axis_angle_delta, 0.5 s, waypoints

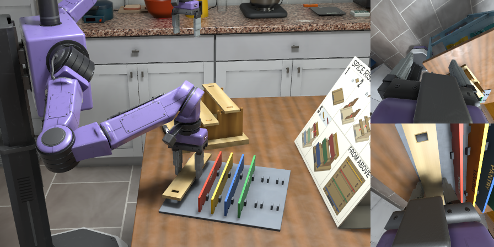R 312 -506 41, 0 0 -100, 74 -67 0, 48. L 584 193 241, 0 0 -100, 50 -87 0, 94. Base. Camera -86 -1545 689, 32 85 -41, 93 -36 -2

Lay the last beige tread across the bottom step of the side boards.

right position: 1.3 4.5 6.0; rotation: 0.44 -0.68 0.59 0.7; gripper: 3.8
left position: 0.0 0.0 0.0
base: 0.0 0.0 0.0
